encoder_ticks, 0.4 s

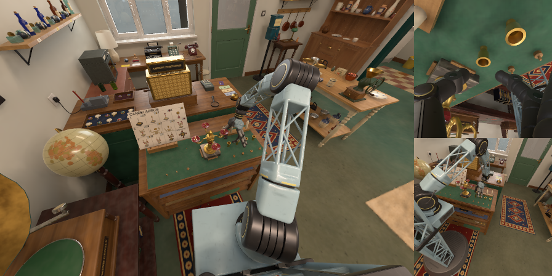R joints 26 52 19 92 -2 60 123, 682 -83 101, -32 29 -90, -67 -74 0, 44, tips 0 -35 176, 30 120 161, 0 32 178, -30 124 158. Torso joints 536. Base. Head -8 49. Camera 17 192 909, 65 -9 -75, -14 -99 0
2344,2637,2264,3095,2024,2731,3444,44,0,-35,176,30,120,161,0,32,178,-30,124,158,536,0,0,2048,1957,2605

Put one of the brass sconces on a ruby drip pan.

2343,2639,2262,3097,2024,2722,3444,39,0,-34,175,30,123,158,0,31,178,-30,125,157,536,0,0,2048,1955,2605
